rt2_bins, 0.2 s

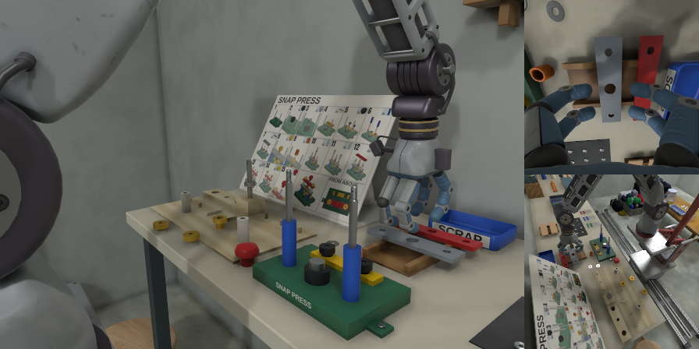R 883 15 875, 5 0 -100, 100 0 5, 47, tips 18 -32 131, 18 31 131, -18 31 131, -18 -31 131. Camera 325 -316 1104, 57 79 -22, 81 -59 -2

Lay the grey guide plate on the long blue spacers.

0 129 128 126 128 128 128 159 128 128 128 128 128 128 128 128 128 128 128 128
